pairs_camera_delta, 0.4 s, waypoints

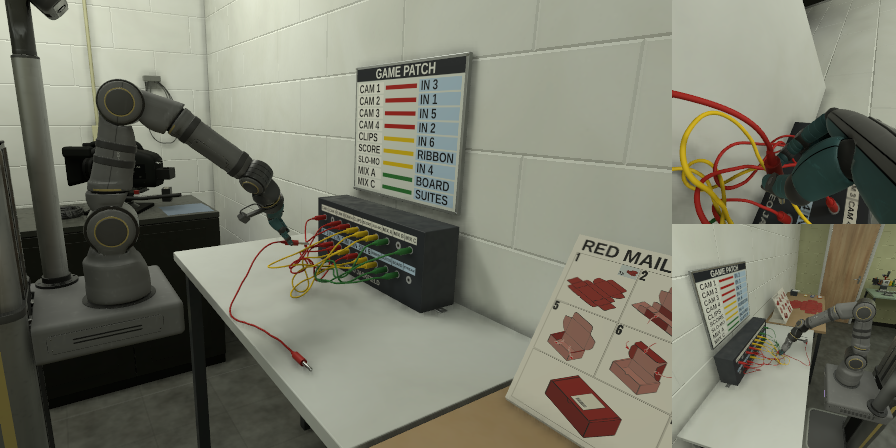R -122 45 1190, 51 83 21, -23 -10 97, 4, tips 13 28 104, 13 51 105, 6 38 52. Base. Camera 459, 1 -97 -24

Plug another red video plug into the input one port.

position x=-26 y=+1 z=+124 rotation rx=-5.5 ry=-11.6 rz=-11.5 grip=-4 thumb thumb_x=+2 thumb_y=+14 thumb_z=-5 index index_x=+2 index_y=-13 index_z=-5 middle middle_x=+0 middle_y=+0 middle_z=+0 | base forward=+0 left=+0 turn_left=+0.0
